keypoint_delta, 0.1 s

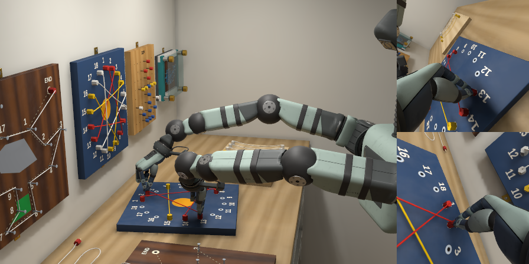R -166 612 1532, -6 100 -2, -92 -6 -38, 0, tips 13 36 105, 14 45 106, 5 37 59, -8 34 53. L 1 614 1364, 0 100 6, -18 6 -98, 0, tips 13 -34 105, 14 -42 105, 5 -36 59, -8 -34 53. Base. Camera 1482, 0 27 96, 100 1 0

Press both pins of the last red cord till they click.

R498515502503500501504500498t500503499i501495498r500500500 L498513501501499499504500498t500497498i501505499m500500500r500500500
